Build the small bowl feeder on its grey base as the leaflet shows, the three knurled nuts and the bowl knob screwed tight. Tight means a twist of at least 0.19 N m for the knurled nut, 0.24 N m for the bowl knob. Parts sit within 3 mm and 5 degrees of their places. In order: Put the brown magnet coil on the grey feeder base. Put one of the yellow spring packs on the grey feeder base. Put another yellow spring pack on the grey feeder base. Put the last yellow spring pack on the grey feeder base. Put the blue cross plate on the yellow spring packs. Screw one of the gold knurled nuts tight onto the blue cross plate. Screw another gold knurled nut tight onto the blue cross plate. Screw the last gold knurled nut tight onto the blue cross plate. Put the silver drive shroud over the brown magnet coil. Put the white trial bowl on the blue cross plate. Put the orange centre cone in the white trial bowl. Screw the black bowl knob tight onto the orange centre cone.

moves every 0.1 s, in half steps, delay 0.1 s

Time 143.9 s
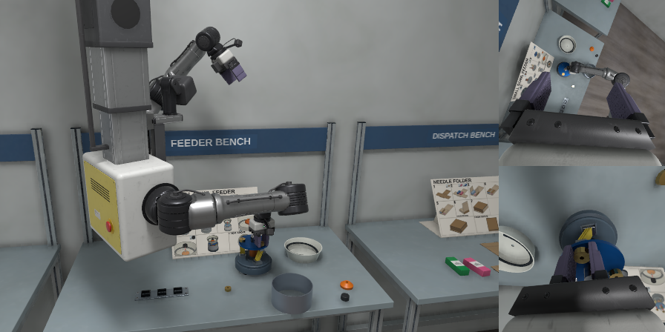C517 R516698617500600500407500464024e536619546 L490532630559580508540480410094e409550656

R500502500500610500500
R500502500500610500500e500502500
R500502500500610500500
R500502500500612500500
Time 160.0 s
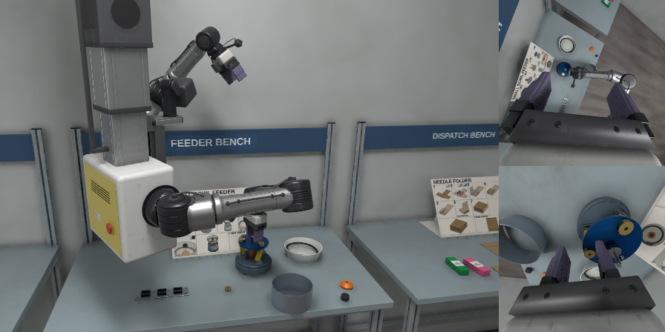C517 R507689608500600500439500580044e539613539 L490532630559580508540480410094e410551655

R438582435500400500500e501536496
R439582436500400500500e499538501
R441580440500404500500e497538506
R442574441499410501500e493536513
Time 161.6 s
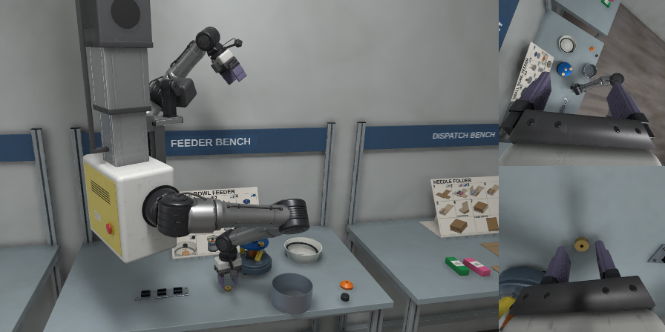C517 R483723583500600500410500457044e537632541 L490532630559580508540480410094e410551655

R499532499e497540486
R500520500500500500460
R501510501500500500460
R501504501500500500460
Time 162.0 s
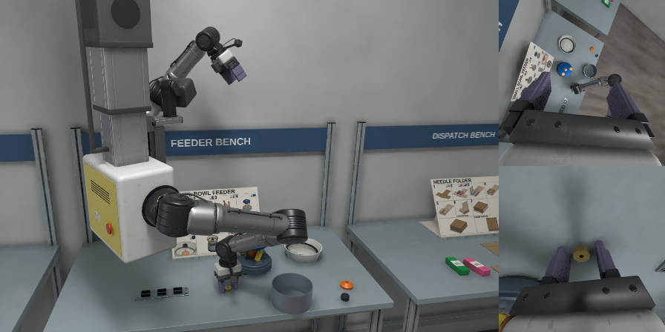C517 R483729583500600500410500457044e536639538 L490532630559580508540480410094e410551655

R500502500500500500460
hold
hold
hold
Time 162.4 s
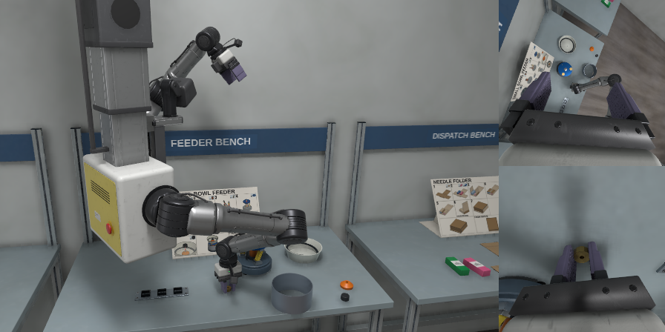C517 R483729583500600500410500457023e536640539 L490532630559580508540480410094e410551655

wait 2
R500492500
R501480501500496500500
R506462511500486500500
R512446522500472500500
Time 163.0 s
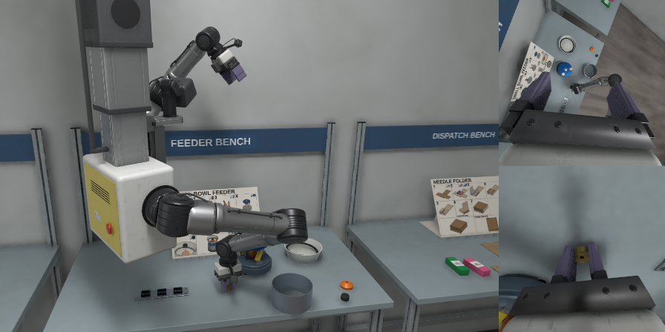C517 R483728583500600500410500456022e536638538 L490532630559580508540480410094e410551655

R518436533500458500500
R521436539500450500500
R517450532500458500500
R511470521500472500500
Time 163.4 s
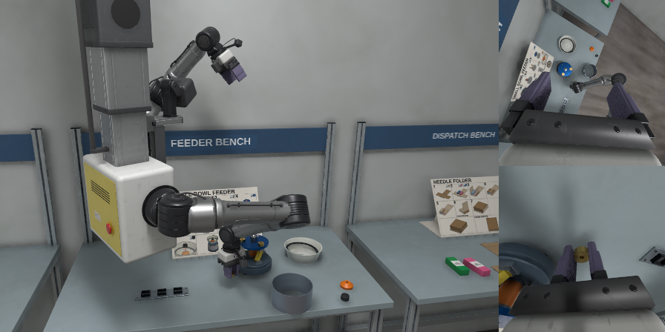C517 R487715589500600500426500432022e537626542 L490532630559580508540480410094e410551655

R505486510500486500500
hold
hold
hold
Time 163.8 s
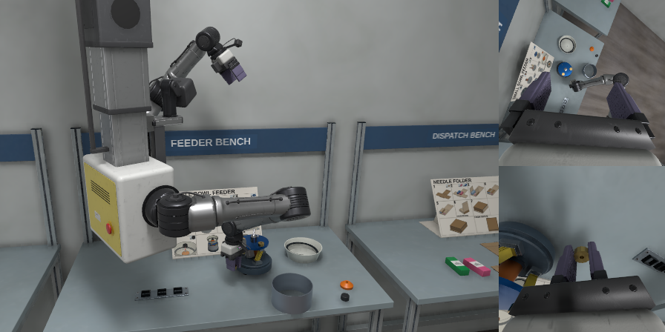C517 R488711592500600500436500423022e537622543 L490532630559580508540480410094e410551655

hold
R502490504500488500500e499486504
R506478511500476500500e498472509
R514460524500460500500e496456510
R520446535500442500500
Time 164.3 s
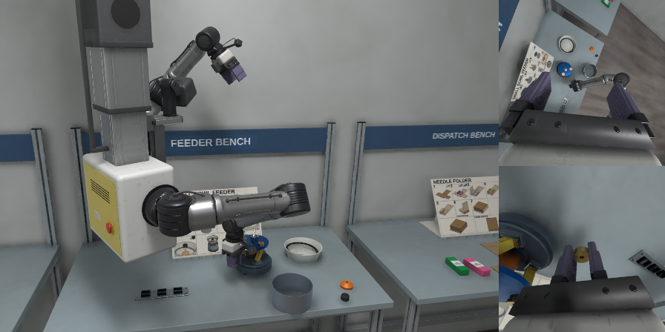C517 R489708594500600500446500416022e537619544 L490532630559580508540480410094e410550655

R529432551500426500500
R535428562500418500500
R537428569500414500500
R537434569500412500500
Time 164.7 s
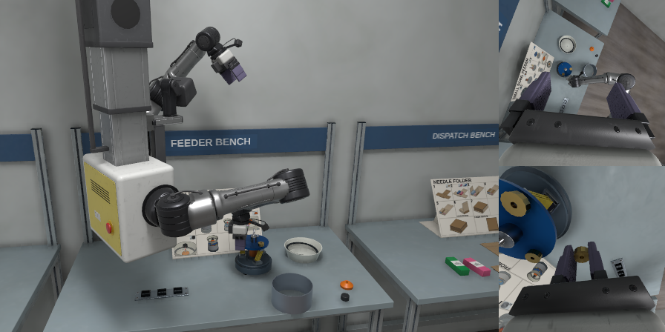C517 R496693605500600500499500400022e535607546 L490532630559580508540480410094e410550655

R538440571500410500500e485476522
R538450571500410500500e485488525
R538468571501412501500e487506526
R538488568501414501500e484520535
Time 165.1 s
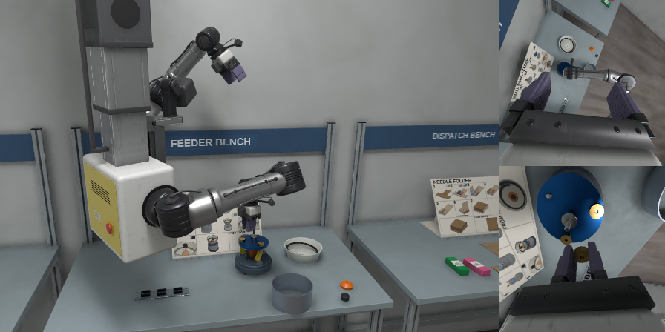C517 R504681621500600499561500421022e532603551 L490532630559580508540480410094e410551655

R535512565501418499500e483532536
R531530558501426499500e482542538
R524544544501442499500e483544533
R520546532501458499500e485538525
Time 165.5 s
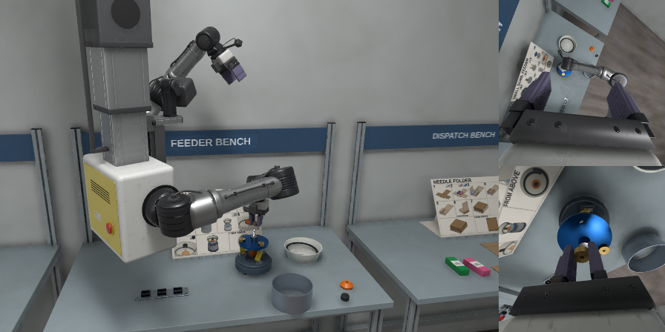C517 R511684634499600499594500467022e529609559 L490532630559580508540480410094e410551655

R512536519501474499500
R506522511500484500500
R503510506
hold
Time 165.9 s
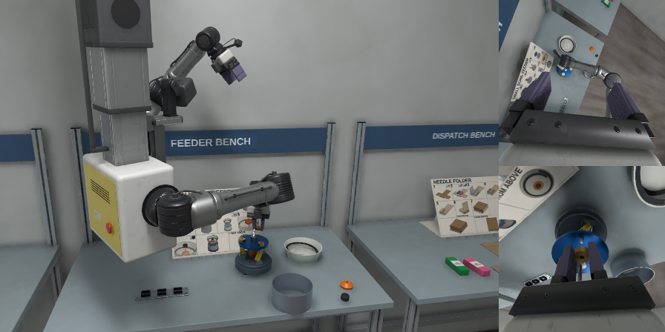C517 R513691638500600499599500485022e526616563 L490532630559580508540480410094e410550655

hold
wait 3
Re504516493
Re507534490
R499500499500500500500e508542486
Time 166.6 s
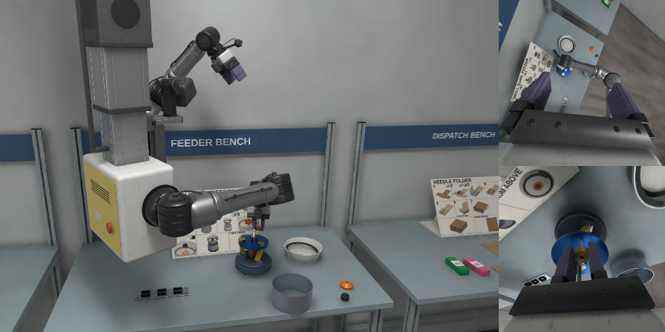C517 R513691638500600500599500485022e526617563 L490532630559580508540480410094e410551655

Re504532493
R500502500
hold
hold
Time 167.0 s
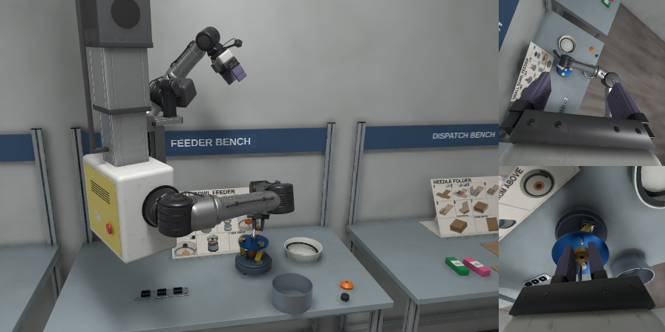C517 R513691638500600500599500485022e527624561 L490532630559580508540480410094e410551655

hold
R500506500
R500514500500498500500
R500522500
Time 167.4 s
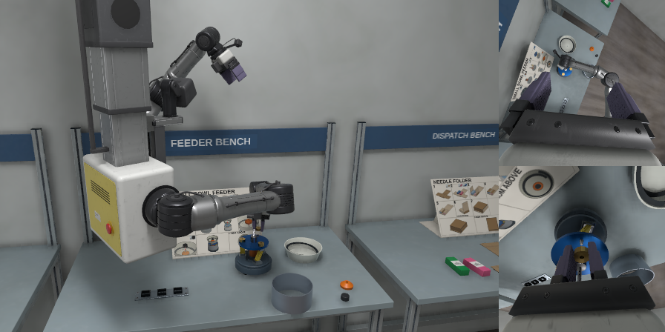C517 R513692638500600500599500485022e527624561 L490532630559580508540480410094e410551655

R500524500500498500500
R499520501
R499516501
R500512500
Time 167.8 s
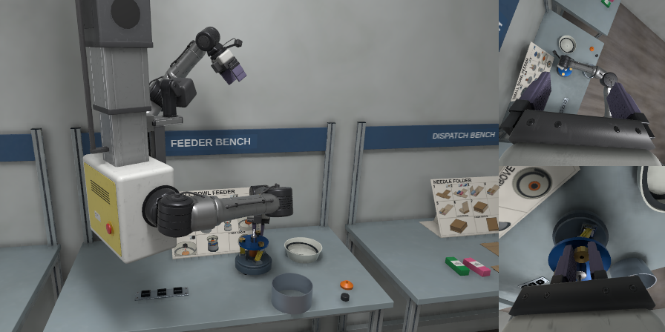C517 R513696638500600500599500486022e527627561 L490532630559580508540480410094e410551655

R500508500
hold
hold
R500502500501546499500
R500502500501592499500
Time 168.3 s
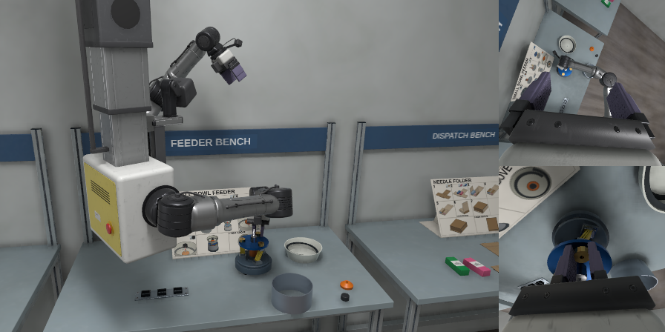C517 R513697638500600499599500486022e526628561 L490532630559580508540480410094e410551655

R500502500501610501500e500502503
R500502500501612501500
R500502500500612500500
R500502500500610500500e500502500
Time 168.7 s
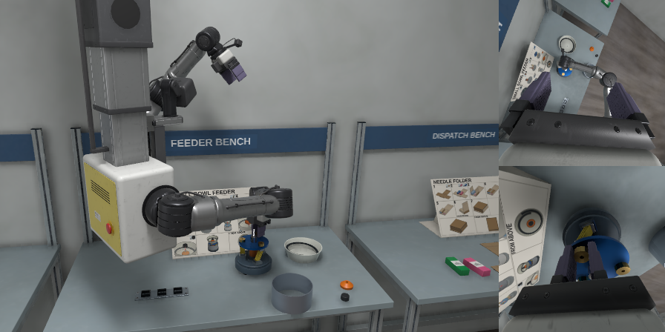C517 R513698638500600500563500422022e527628561 L490532630559580508540480410094e410551655

R500502500500610500500
R500502500500612500500e500500497
R500502500500612500500
R500502500500610500500e500502500
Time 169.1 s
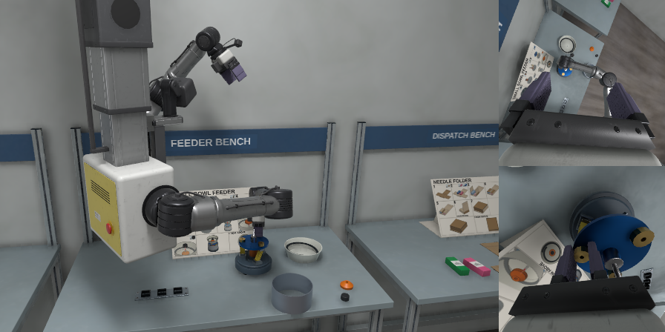C517 R513698638500600500485500401022e527629561 L490532630559580508540480410094e410551655

R500502500501610501500
R501502499501612501500e501504499
R500502500500612500500
R500502500500610500500e499500504
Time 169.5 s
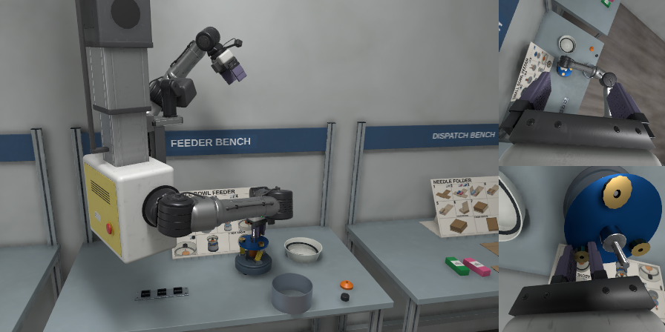C517 R513698638500600500417500444022e527629561 L490532630559580508540480410094e410551655

R500502500500610500500
R500502500500610500500
R500502500500610500500e500502500
R500502500500612500500
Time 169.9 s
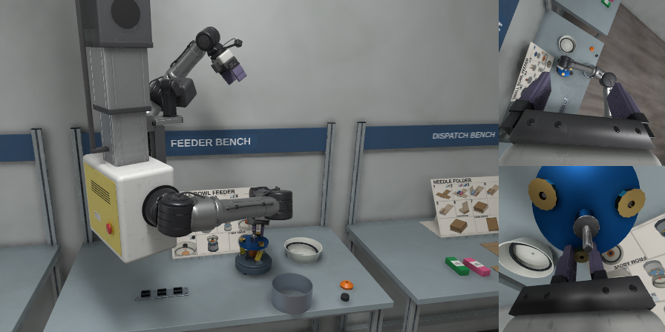C517 R513698638500600500403500524022e527630561 L490532630559580508540480410094e410551655

R500502500500612500500
R500502500501610501500e501500499
R500502500501610501500
R500502500500610500500
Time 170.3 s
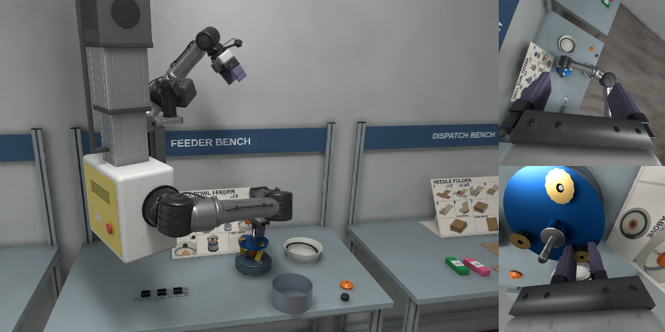C517 R513698638500600500452500588022e527630561 L490532630559580508540480410094e410551655

R500502500500610500500
R500502500500612500500e500504497
R500502500500612500500
R500504500500604500515e500500497
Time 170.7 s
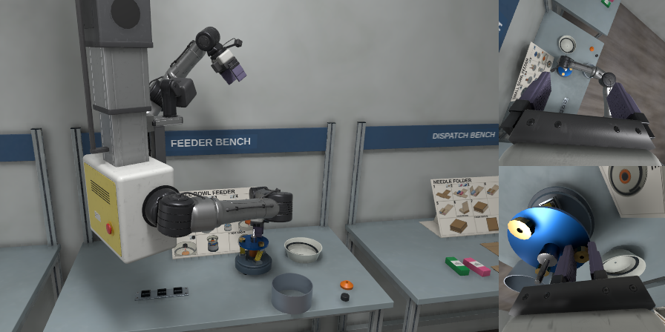C517 R513698638500600500533500594022e527631561 L490532630559580508540480410094e410551655

R500502500501570501509
R500502500500532500500
hold
R500502500500494500500
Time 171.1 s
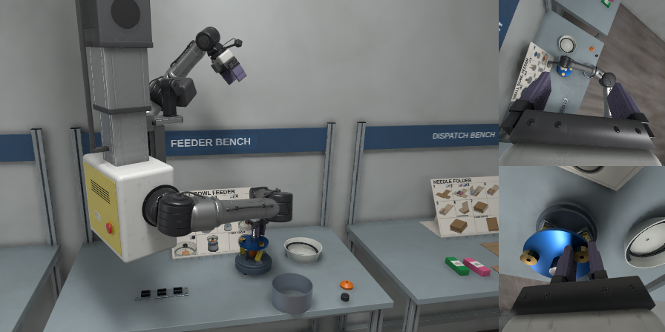C517 R513698638500600500576500565027e527631561 L490532630559580508540480410094e410551655

R500500500501452501500
R500500500501410501500
R500500500500392500500e500492503
R500500500500390500500
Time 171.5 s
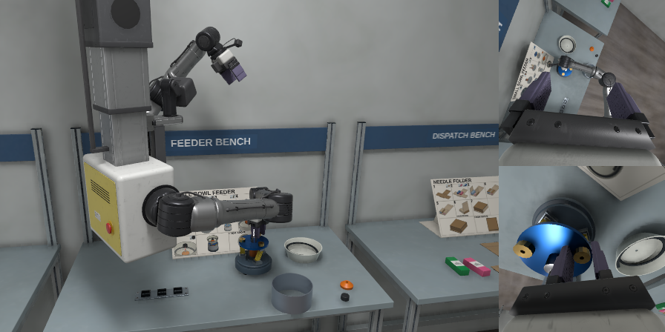C517 R513698638500600500551500586031e527632560 L490532630559580508540480410094e410550655

R500498500500388500500
R499498499500388500500e500496500
R500500500500388500500
R501500501500388500500e500494500
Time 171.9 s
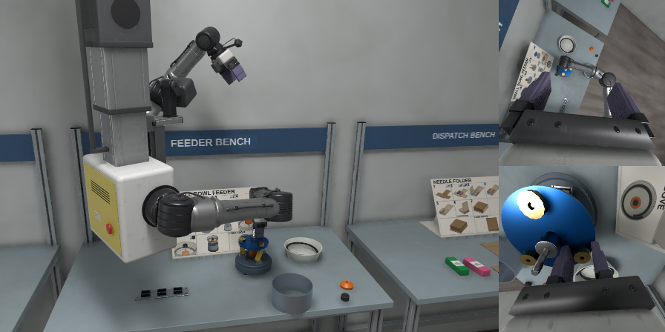C517 R513698638500600500470500595031e527630561 L490532630559580508540480410094e410551655

R500500500500388500500
R500498500500388500500
R501500499500390500500e501496496
R501502499500390500500
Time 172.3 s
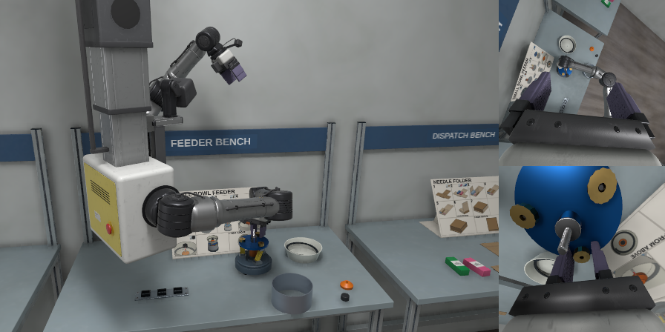C517 R513698638500600500409500541031e527630561 L490532630559580508540480410094e410551655

R500500500500388500500e500494500
R499500501500388500500
R500498500500388500500
R500500500501388501500e500496503
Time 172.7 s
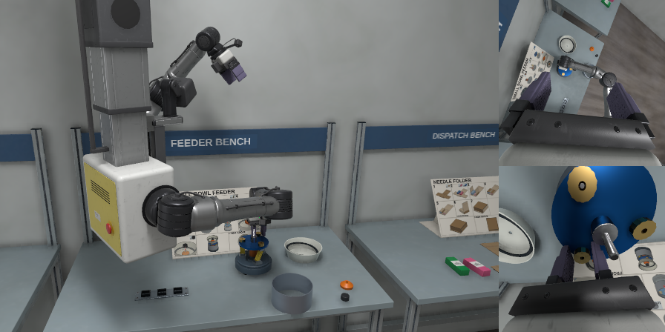C517 R513698638500600500408500460031e527629561 L490532630559580508540480410094e410551655

R500500500501390501500
R500500500501390499500
R500500500501388499500e500496503
R500500500500388500500
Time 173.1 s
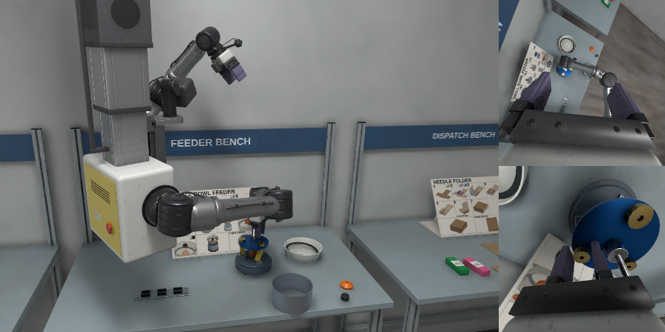C517 R513698638500600500468500405031e527629561 L490532630559580508540480410094e410551655

R501498501500388500500
R500500500500388500500e499496501
R500500500500390500500
R499500501500390500500
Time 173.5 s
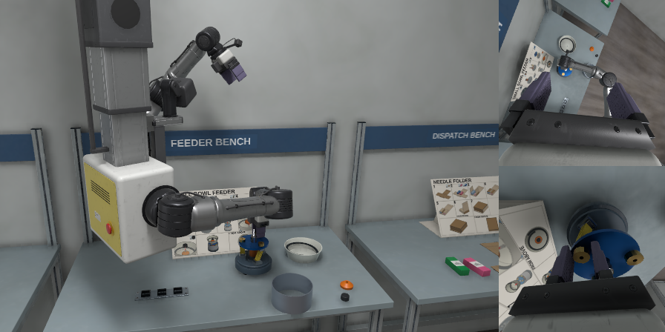C517 R513698638500600500549500413031e527628561 L490532630559580508540480410094e410551655

R500502500500388500500
R500500500500396500469e500496500
R500500500500436500500
R499500501501476501500
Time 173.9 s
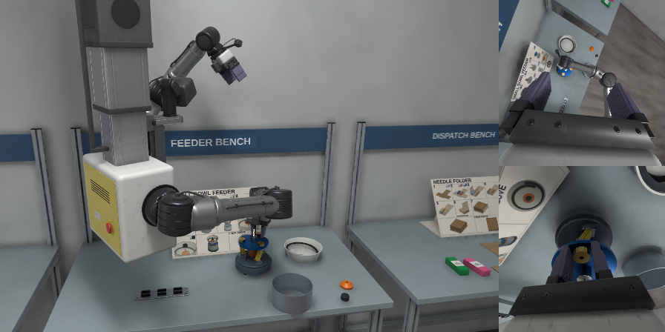C517 R513698638500600500597500476031e526628561 L490532630559580508540480410094e410550655

hold
hold
hold
hold
hold
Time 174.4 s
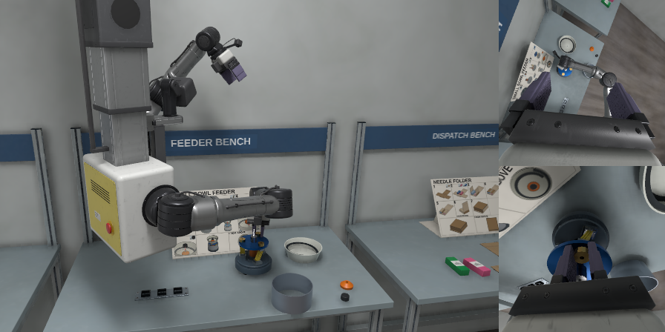C517 R513698638500600500599501486022e526628561 L490532630559580508540480410094e410550655

hold
hold
R499502499
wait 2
R499502499500546500500
R499502499500592500500e500500503
R499502499500610500500
R499502499499610501500
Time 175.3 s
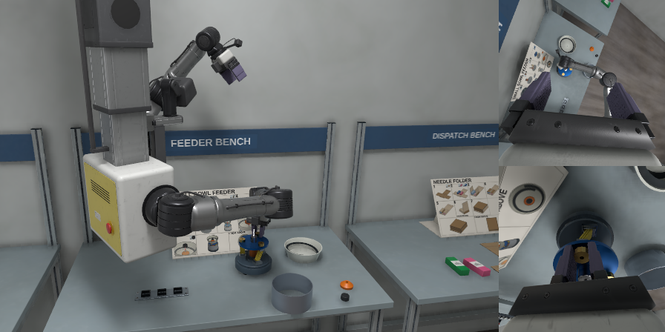C517 R513698638500600501589500454022e527628561 L490532630559580508540480410094e410551655

R499502499499610501500e499502501
R499502499499612501500
R499502499499612501500
R499502499499610501500e500500500
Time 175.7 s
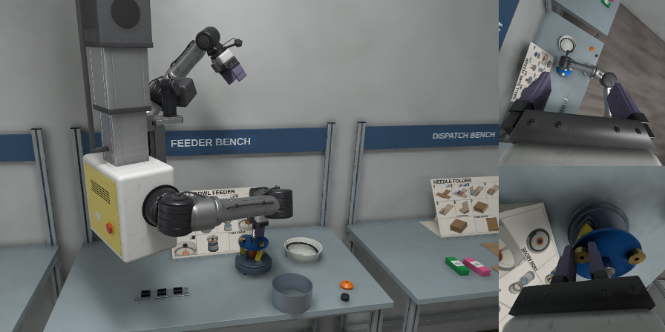C517 R513698638500600501526501404022e527629561 L490532630559580508540480410094e410550655

R499502499499610501500
R499502499499612501500
R499502499499612501500e500502497
R499502499499610501500
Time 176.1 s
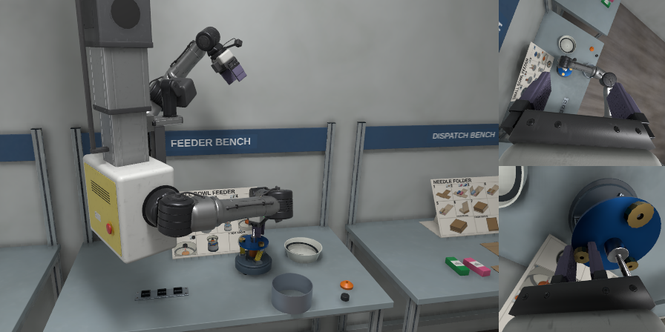C517 R513698638500600500446501416022e527629561 L490532630559580508540480410094e410551655

R499502499499610501500
R499502499500610503500e500502503
R499502499500612503500
R499502499499612501500
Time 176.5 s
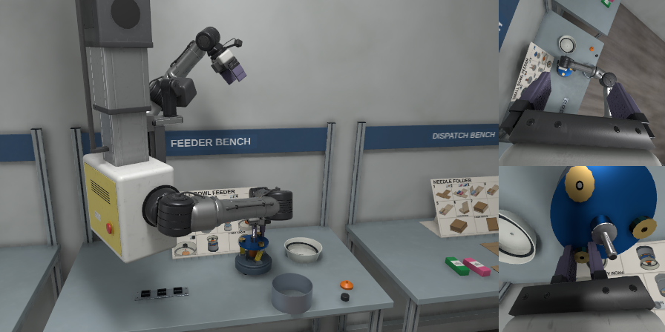C517 R513698638500600500402501482022e527629561 L490532630559580508540480410094e410551655

R499502499499610501500e499504501
R499502499501610501500
R499502499501610501500
R499502499500612503500e500504500
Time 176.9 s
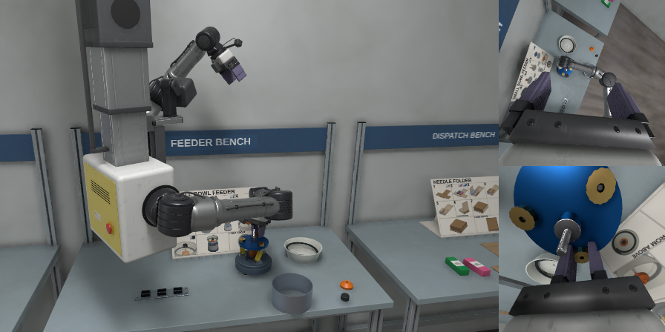C517 R513698638501600500421500561022e527630561 L490532630559580508540480410094e410551655

R500502500499612501500
R500502500500610500500
R499502499500610500500e501504496
R499502499501610501500
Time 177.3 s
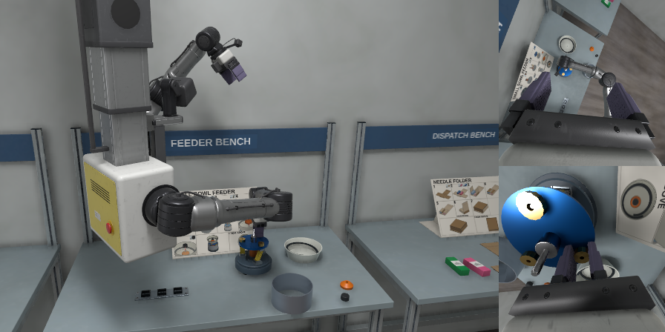C517 R513698638500600500492500600022e526631561 L490532630559580508540480410094e410550655

R500502500500610500500e500502500
R500502500500604500515
R500502500500570500509
R499502499500532500500
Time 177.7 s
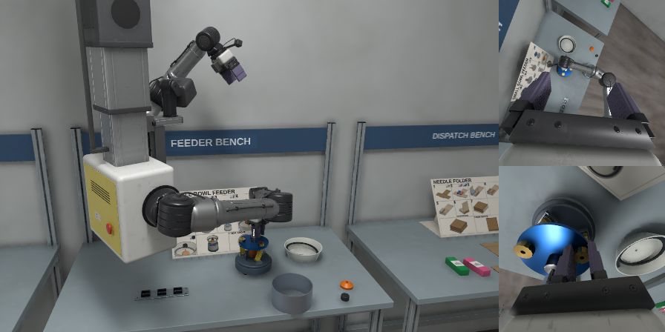C517 R513698638500600500566500575022e527632560 L490532630559580508540480410094e410551655

R499502499500510500500
R500502500500494500500
R501500501501454501500e500494503
R500498500501412501500
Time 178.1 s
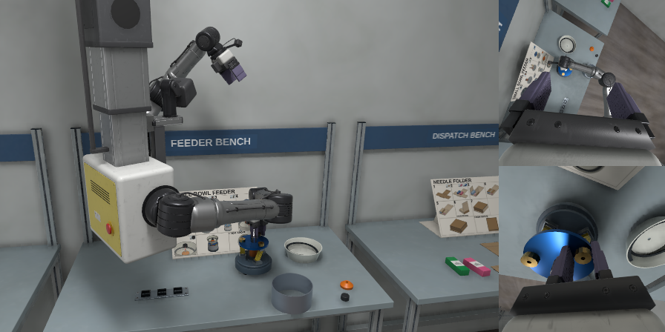C517 R513699638500600500575500566031e527632560 L490532630559580508540480410094e410551655

R500498500500392500500
R500500500500388500500e499494504
R500500500500388500500
R501498499501388499500
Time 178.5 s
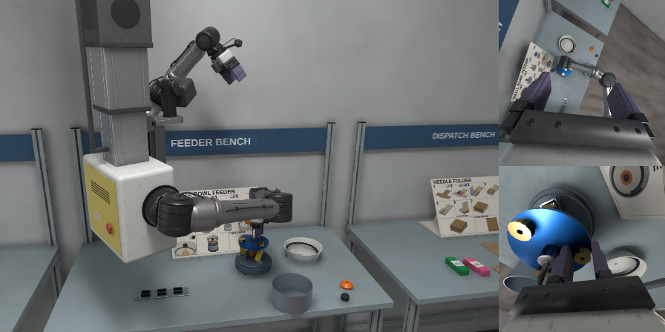C517 R513699638500600500512500599031e527631561 L490532630559580508540480410094e410551655

R500500500500388500500
R500500500500388500500e500494500
R500500500500388500500
R500498500500388500500
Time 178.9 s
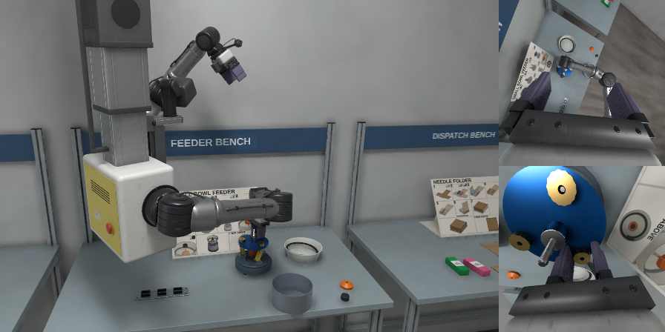C517 R513698638500600500434500575031e527631561 L490532630559580508540480410094e410551655

R500500500500390500500e500496500
R500500500500390500500
R501500501500388500500e499492504
R500502500500388500500
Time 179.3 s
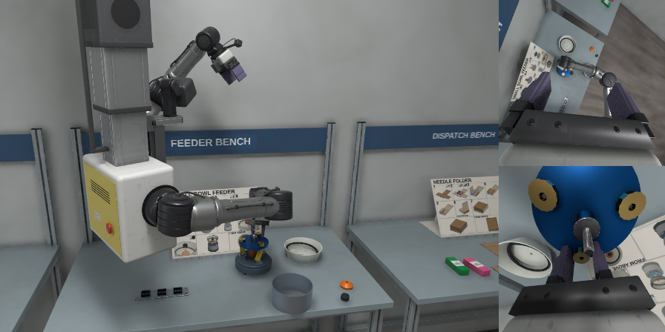C517 R513698638500600500400500501031e527630561 L490532630559580508540480410094e410551655

R500500500501388499500
R500498500500388500500
R500498500500390500500e500494500
R500500500500390500500
